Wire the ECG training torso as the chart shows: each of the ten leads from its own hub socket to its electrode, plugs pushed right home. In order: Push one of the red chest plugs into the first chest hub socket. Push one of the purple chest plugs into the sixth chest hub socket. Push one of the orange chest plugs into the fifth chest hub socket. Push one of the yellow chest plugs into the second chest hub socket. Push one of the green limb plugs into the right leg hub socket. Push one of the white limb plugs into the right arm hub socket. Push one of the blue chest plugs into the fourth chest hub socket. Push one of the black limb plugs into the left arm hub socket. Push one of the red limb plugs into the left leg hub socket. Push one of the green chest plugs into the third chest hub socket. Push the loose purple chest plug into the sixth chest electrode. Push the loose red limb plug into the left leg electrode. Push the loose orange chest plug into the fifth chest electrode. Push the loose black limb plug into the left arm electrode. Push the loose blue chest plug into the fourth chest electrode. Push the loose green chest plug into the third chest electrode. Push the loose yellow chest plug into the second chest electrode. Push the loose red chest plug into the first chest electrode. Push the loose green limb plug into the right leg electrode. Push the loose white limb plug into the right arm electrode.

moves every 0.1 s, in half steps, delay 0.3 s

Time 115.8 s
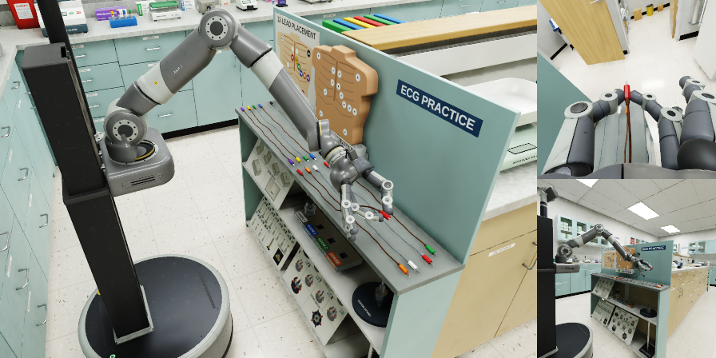C534 R566651452552536423415532458005t500486674i530595677m500514677r470596676e461562535

R496394531490494503500
R494396532490494503500
R493396531488494504500
R493396529488494504500
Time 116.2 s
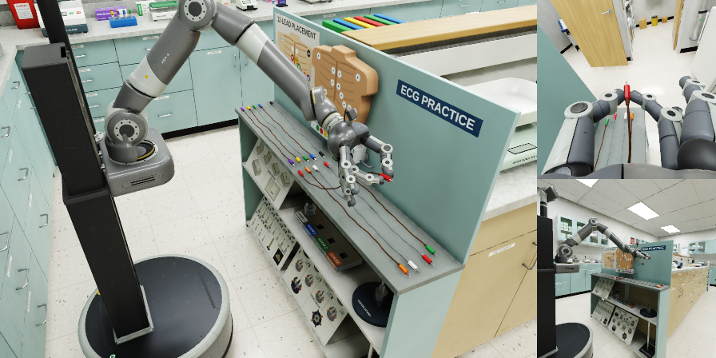C534 R564627459555533423416526451005t500486674i530595677m500514677r470596676e448550536

R495396530490494503500
R496404522492496502500
R499416514492496502500
R500426509492496502500
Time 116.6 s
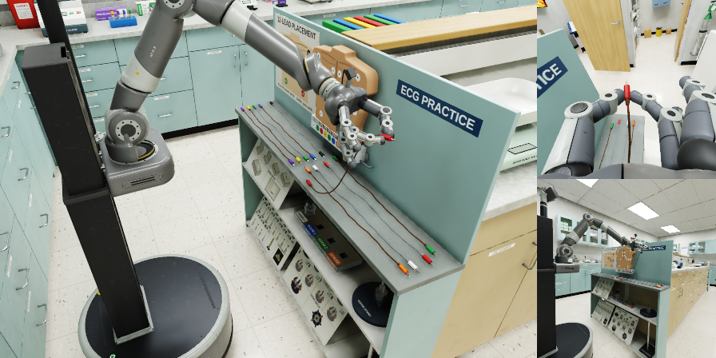C534 R563604466558528423418519445005t500486674i530595677m500514677r470596676e435542534

R498432505494496501500
R499434503496496500500
R500434500496498500500
R496434502495498503500
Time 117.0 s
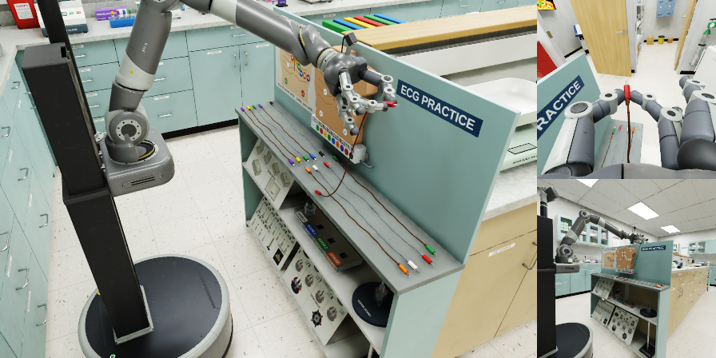C534 R562587468560525424420515442005t500486674i530595677m500514677r470596676e428538532

R491434505494496505500
R477438512493494508500
R458448522491494514500
R435460536491492521500
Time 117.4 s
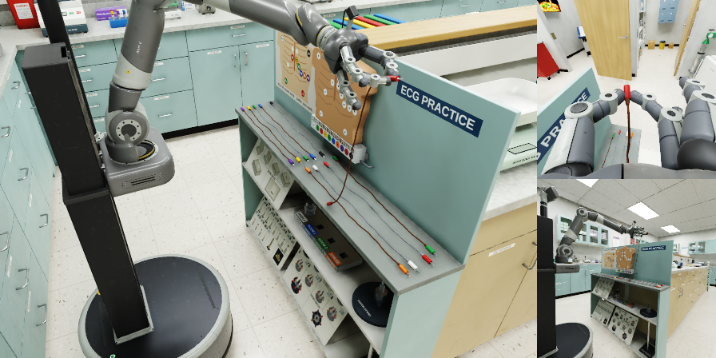C534 R562572469561524424421510439005t500486674i530595677m500514677r470596676e423535530

R416476546491492525500
R409494555492490527500
R414514561490490528500
R428536565489490526500
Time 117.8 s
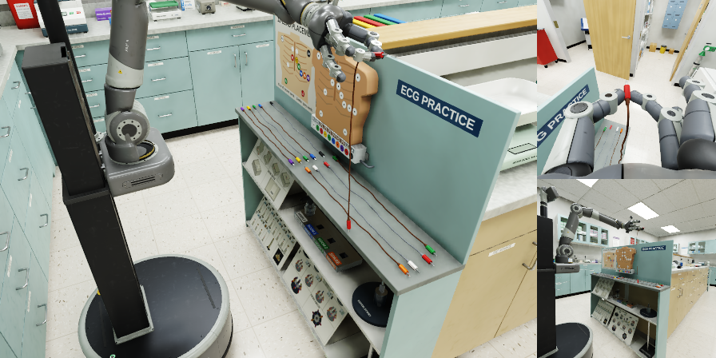C534 R548563476562527426425495435005t500486674i530595677m500514677r470596676e407531525

R448560568490488519500
R459576569490488515500
R468582569490488512500
R473584569490488512500
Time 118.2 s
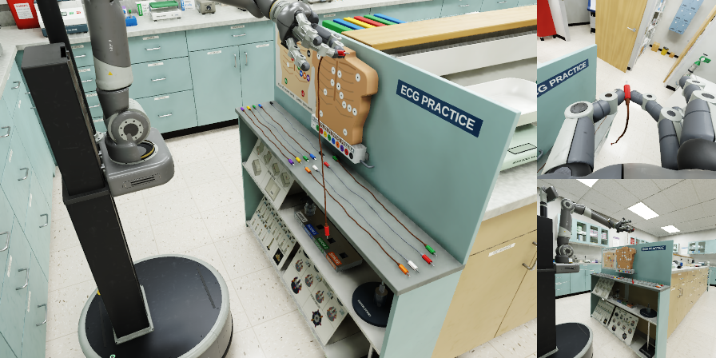C534 R531573493564532430435475428005t500486674i530595677m500514677r470596676e393529520

R473584569490488512500
R472584567491488509500
R471582569489486510500
R471582569490486512500
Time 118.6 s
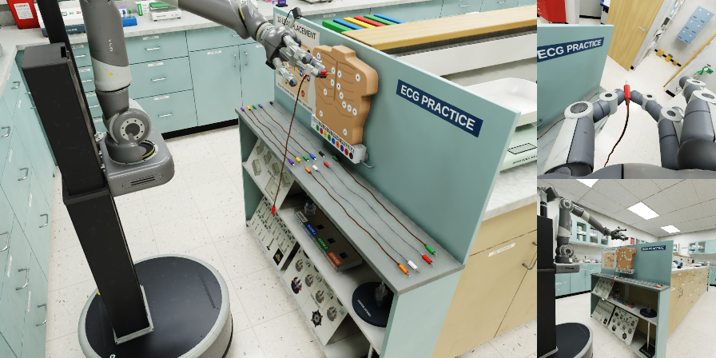C534 R525589506568532434443465425005t500486674i530595677m500514677r470596676e392529521

R472582567490486512500
R472582567490486512500
R472582567490486512500
R472582567489486510500
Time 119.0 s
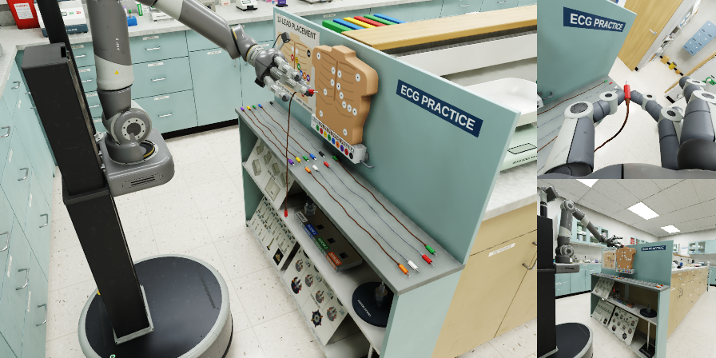C534 R519607522572532439455455423005t500486674i530595677m500514677r470596676e397529525

R473582569489486510500
R473582569492486511500
R472582567492486511500
R472580567489486510500
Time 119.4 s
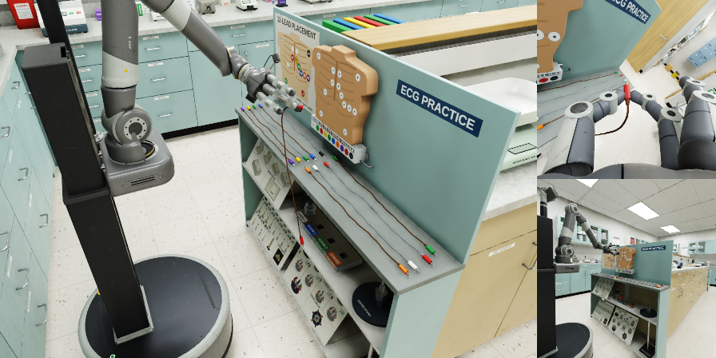C534 R513625537576532444467445423005t500486674i530595677m500514677r470596676e405531535

R472580567489486510500
R473582569489486510500
R475582568489484510500
R481576567486478507500
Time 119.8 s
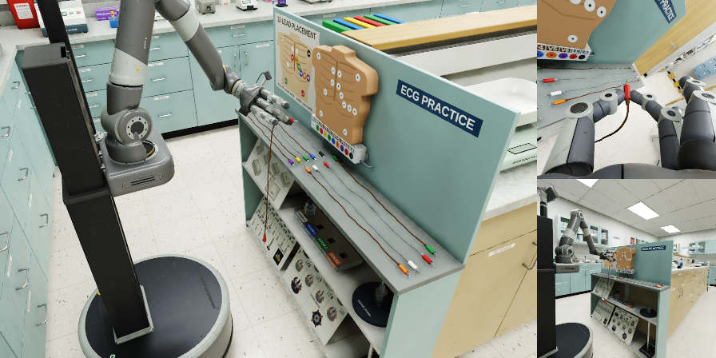C534 R506643552579534450479437425005t500486674i530595677m500514677r470596676e415536548

R488570563484472504500
R496562556482468500500
R504552550482466496500
R509544547482466496500
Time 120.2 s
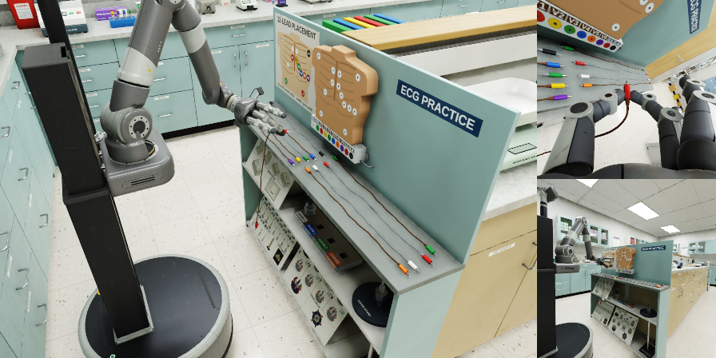C534 R502660567585533459494428430005t500486674i530595677m500514677r470596676e423546565

R516542548482468496500
R531538549484470495500
R548532549486474496500e538542521
R560524545489480497500
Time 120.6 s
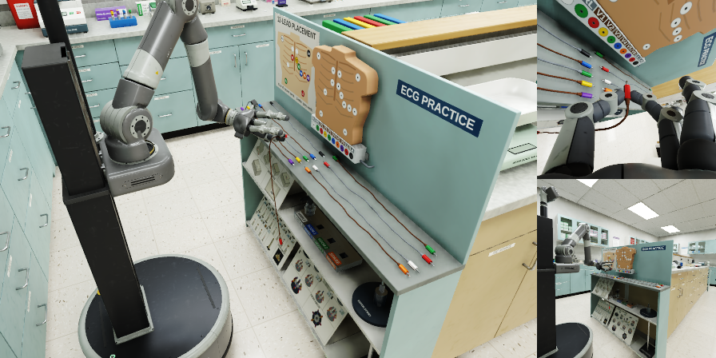C534 R505672580595525479509418444005t500486674i530595677m500514677r470596676e428557577

R567516542493486499500
R570510538497490499500
R569506532
R563502526500498500500
